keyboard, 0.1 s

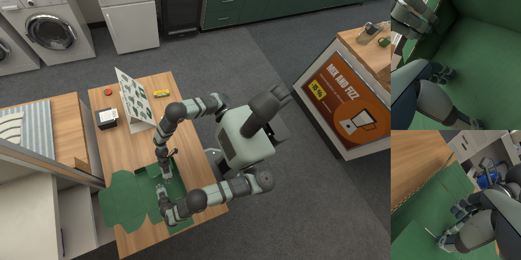R -60 1104 200, -8 100 -2, 34 0 -94, 42, tips 13 12 105, 18 67 105, 3 67 105, -11 68 102. L -85 1184 104, -6 100 0, 37 2 -93, 81, tips 12 8 103, 18 -89 104, 3 -90 105, -11 -90 102. Base. Camera 1197, 8 91 41, 100 -9 0

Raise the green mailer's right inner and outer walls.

R> d1 r7 s2 x1
